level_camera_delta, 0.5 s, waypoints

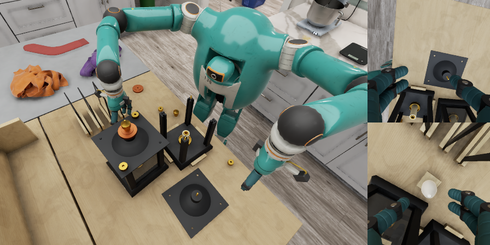R -205 643 485, 0 100 0, 21 0 98, 60, tips 0 -39 145, 12 38 147, -12 38 147. L 225 503 202, 0 100 0, -69 0 -72, 64, tips 0 42 146, 12 -40 147, -12 -40 147. Base. Camera 770, 5 80 59, 100 -7 0

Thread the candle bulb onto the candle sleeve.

R500511501500500500491t500505500i500495500m500495500 L500500500500500500501t500500500i500500500m500500500 B500500500
